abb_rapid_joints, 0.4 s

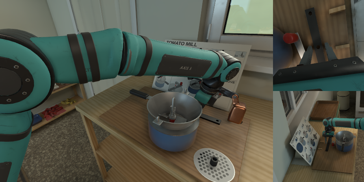R joints 1 25 80 15 81 62, 882 46 28, -11 25 -96, 92 40 0, 40. Camera 459 -291 424, 35 79 -49, 89 -44 -7
MoveAbsJ [1.2,25.5,80.5,15.0,80.8,61.9], vmax, fine, tool0;
g_MoveTo 39.9;

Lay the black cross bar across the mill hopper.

MoveAbsJ [1.2,25.5,80.4,14.9,80.9,62.0], vmax, fine, tool0;
g_MoveTo 0.0;
